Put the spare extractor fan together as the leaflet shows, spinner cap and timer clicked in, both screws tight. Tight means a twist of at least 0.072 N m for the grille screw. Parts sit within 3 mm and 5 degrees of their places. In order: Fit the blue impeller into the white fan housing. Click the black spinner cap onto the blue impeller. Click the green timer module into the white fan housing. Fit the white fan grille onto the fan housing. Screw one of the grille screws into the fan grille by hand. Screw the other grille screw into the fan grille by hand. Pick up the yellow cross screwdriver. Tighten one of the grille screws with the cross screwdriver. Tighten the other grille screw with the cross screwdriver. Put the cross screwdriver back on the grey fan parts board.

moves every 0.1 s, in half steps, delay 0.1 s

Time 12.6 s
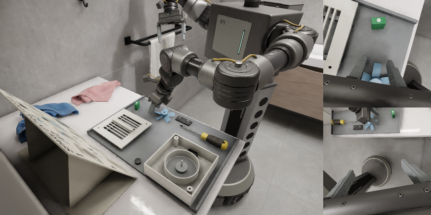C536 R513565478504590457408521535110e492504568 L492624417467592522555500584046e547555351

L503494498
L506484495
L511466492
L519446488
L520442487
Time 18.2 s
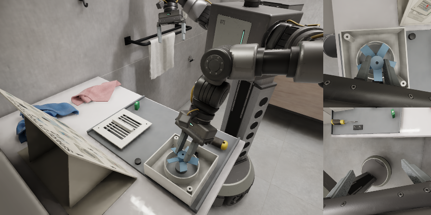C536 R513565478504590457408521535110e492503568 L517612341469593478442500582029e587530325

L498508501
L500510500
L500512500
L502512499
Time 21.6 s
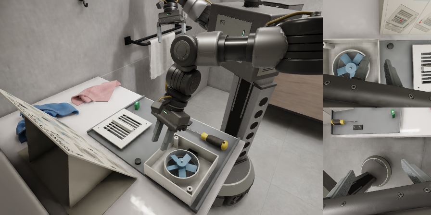C536 R513566478504590457408521535110e492503568 L494608350469591474436500577035e565527338

L440540510500494503500
L468536501500496503500
L488524497
L496512498
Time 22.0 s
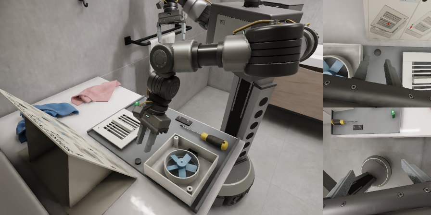C536 R513565478504590457408521535110e492503568 L486614351469591473434500575035e558532343

hold
hold
hold
L496512495
L491528492
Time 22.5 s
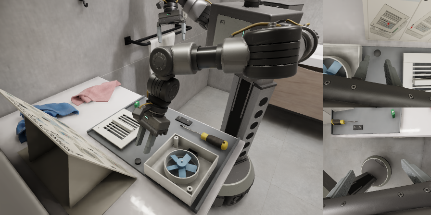C536 R513565478504590457408521535110e492504568 L486615351468591473434500575035e557532342

L485544487
L479550486
L482548486
L487536490
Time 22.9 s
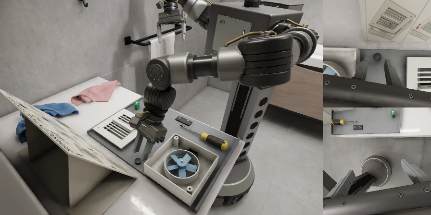C536 R513565478504590457408521535110e492504568 L482624348469591473434500575035e555539344

L495520494
L499506498
hold
hold
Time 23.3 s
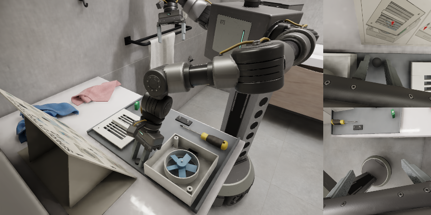C536 R513565478504590457408521535110e492504568 L481627347468591473434500575035e554541344

L500500500500500500465
hold
hold
hold
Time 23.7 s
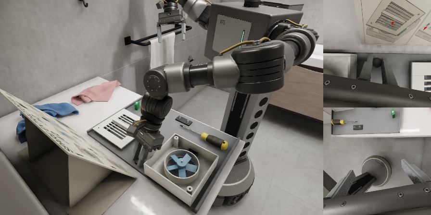C536 R513565478504590457408521535110e492504568 L481627347468591473434500575021e554541344

L500492500
L500480500
L504454499e509464498
L512428499500502500500
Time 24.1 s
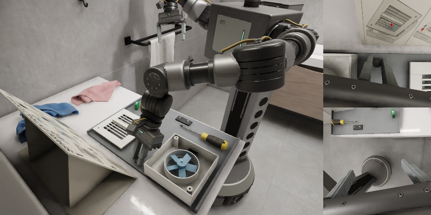C536 R513566478504590457408521535110e493504568 L481623347468591473434500575021e555538344

L535412493500506500500
L572420488500508500500
L604444481500508500500
L623472477502508499500
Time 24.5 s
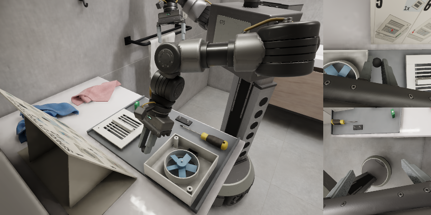C536 R513565478504590457408521534110e493504568 L493608345466590474437499578021e568528336

L621500478502508499500
L611522481500508497500e596508452
L582532488500506497500e572514466
L547534492
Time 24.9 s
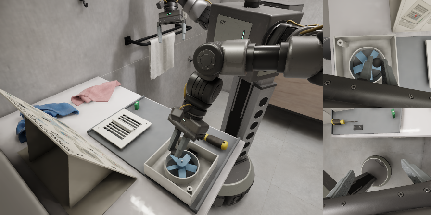C536 R514565478504590457408521534110e492504568 L515610341466591476442499581021e586529326

L519526498502502499500
L504514499
hold
hold
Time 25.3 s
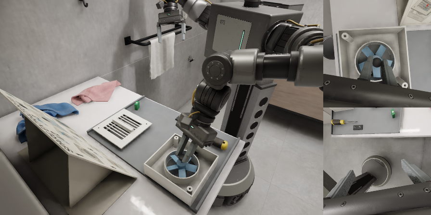C536 R513565478504590457408521535110e492504568 L517614341466591477442499582021e588531325

hold
L500502500
L500504500
L500506500
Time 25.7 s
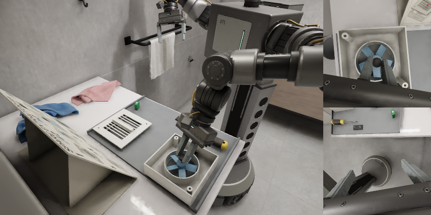C536 R513565478504590457408521535110e492504568 L517614341466591477442499582021e588532325

L500506500
L500508500
L500510500
L500512500
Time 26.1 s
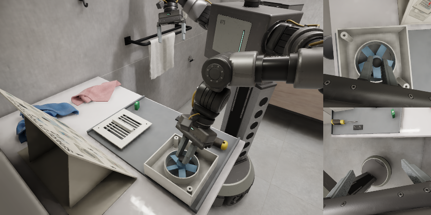C536 R513565478504590457408521534110e492503568 L517616341466591477442499582021e588533325

L500512500
L500512500
L500512500
L500512500
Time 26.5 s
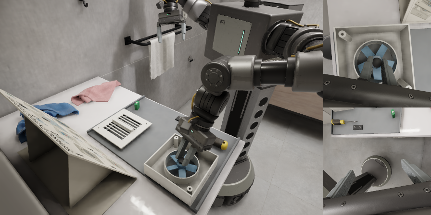C536 R514565478504590457408521534110e492503568 L517617341466591477442499582021e588534325

L500518500
L500518500
L500518500
hold
hold
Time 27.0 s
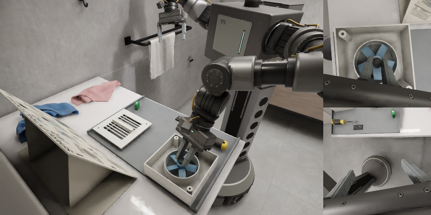C536 R514565478504590457408520534110e492504568 L517618341465590476442499582021e588534324

L500512500
L500506500502500499513
L500504500
L500502500502500499500
hold
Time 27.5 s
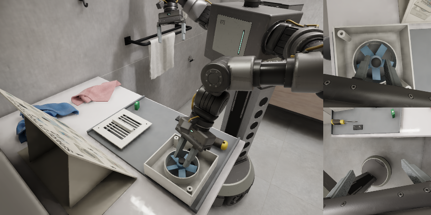C536 R513566478504590457408521535110e493504568 L517618341465591476442499582034e587534324

hold
L503502498
L503500498
L502486499
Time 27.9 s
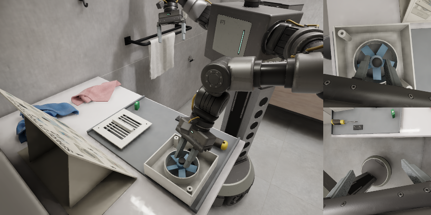C536 R513565478504590457408521535110e492504568 L517618341466591477442499582034e588534324

L497470502500494500500
L489454518502474496500e458446527
L481446537507450492510e415416557
L462450566510430490500e378402590
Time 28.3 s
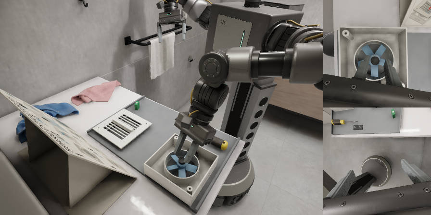C536 R514565478504590457408520535110e493504568 L516610344472592474430499571034e581525329

L447464593512418489500e360414617
L439482612513416490500e360440629
L437492616514418495500e380462629
L438496617515420496500e398486620
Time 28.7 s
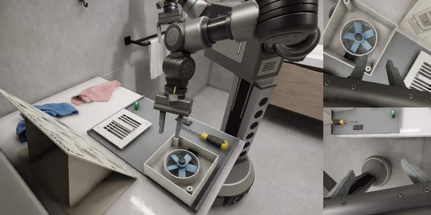C536 R513565478504590457408521535110e492503568 L505606364493596472403499523044e555512353

L437494618514420499500e413496617
L437496618516420501500e427510606
L435496620515418503500e438514600
L437498618515420506500e447520593
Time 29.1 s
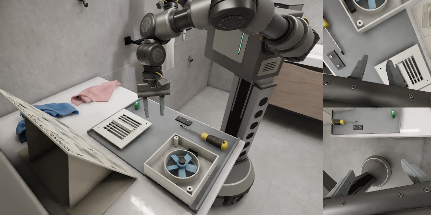C536 R513565478504590457408520535110e492503568 L492605388506598482405500468044e539513375

L437496618513420508500e455524590
L438498617513420510500e461524587
L436500617511418512500e466530584
L441510608510420513500
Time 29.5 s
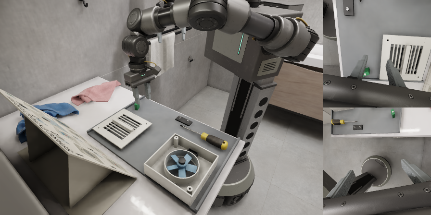C536 R513565478504590457408520535110e493503568 L480604411506600494437500422044e531518394

L451522590507426512500e477540555
L468528557506442511500e486528528
L483528528502462509500
L495518506501482504500
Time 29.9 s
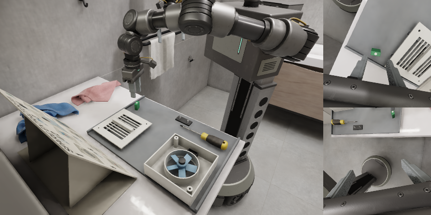C536 R513565478504590457408521535110e492503568 L472609425501600500474500404044e528524402

L500508500
L499500498501500502500
hold
hold
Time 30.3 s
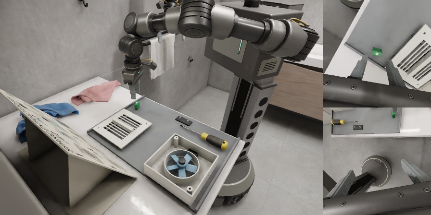C536 R513565478504590457408521534110e492503568 L472610425500600500476500403044e528525401

L503514500500502500500
L503530500500504500500
L501548502500506500500
L498556501500506500500
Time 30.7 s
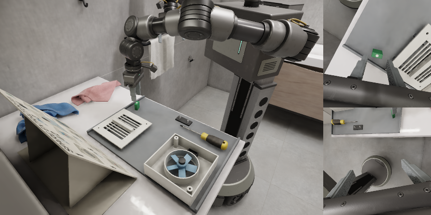C536 R513565478504590457408521535110e492503568 L473615425500600500474500403044e527528400

L500552500
L500540500500502500500
L502522499
hold
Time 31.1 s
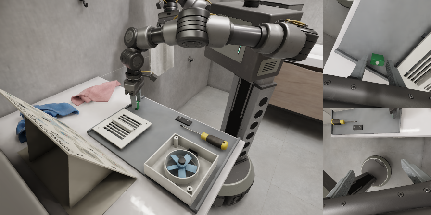C536 R513565478504590457408521535110e492503568 L472624425500600500472500404044e526534401

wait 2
L500500500500500500460
L500500500500500500460
L501500502500500500460
L501498502500500500460
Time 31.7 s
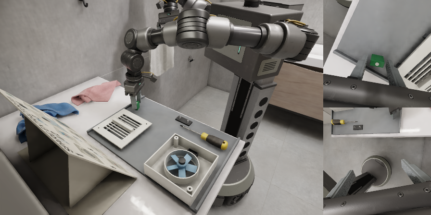C536 R513565478504590457408521535110e492503568 L472624425500600500472500404033e526534400

hold
hold
L500492500
L500478500
